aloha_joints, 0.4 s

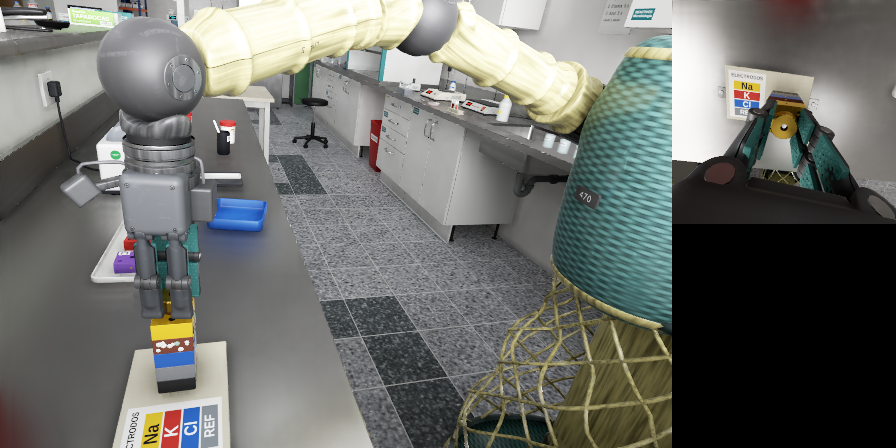R joints 110 -13 54 47 133 77 49, 884 256 136, 0 0 -100, -2 -100 0, 30. Torso joints 659. Camera 775 656 413, -15 -90 -42, -99 12 10
[1.920, -0.219, 0.946, 0.822, 2.313, 1.348, 0.860, 0.27, 0.659]

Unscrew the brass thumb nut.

[1.890, -0.200, 1.026, 0.820, 2.222, 1.378, 0.308, 0.21, 0.659]
